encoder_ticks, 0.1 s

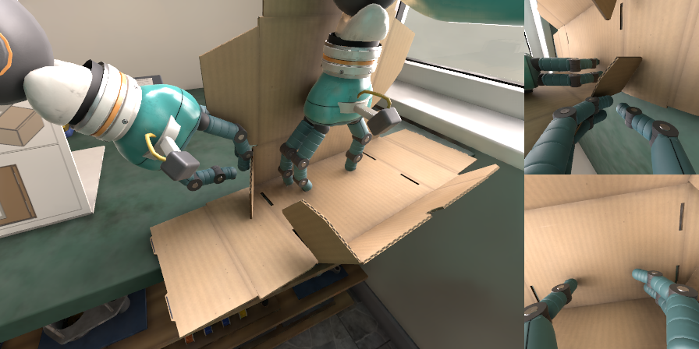R joints 46 62 -44 116 67 -91 -32, 394 -250 818, 2 1 -100, 3 100 1, 85, tips 0 -57 146, 12 36 146, -12 54 146. L joints 64 30 -62 99 64 -47 -14, 433 -122 851, 14 -71 -69, 2 69 -72, 9, tips 0 16 146, 12 -6 144, -12 -14 146. Torso joints 471. Base. Head -27 38. Camera 183 -37 1035, 70 -36 -61, -45 -89 0
2577,2748,1551,3370,2811,1009,1683,85,0,-57,146,12,36,146,-12,54,146,2771,2395,1338,3178,2772,1512,1884,9,0,16,146,12,-6,144,-12,-14,146,471,0,0,2048,1741,2481

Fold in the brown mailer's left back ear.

2571,2741,1542,3367,2795,1018,1688,92,0,-51,146,12,64,146,-12,54,147,2790,2353,1328,3124,2762,1511,1882,21,0,16,145,12,-29,150,-12,-15,147,470,0,0,2048,1741,2480
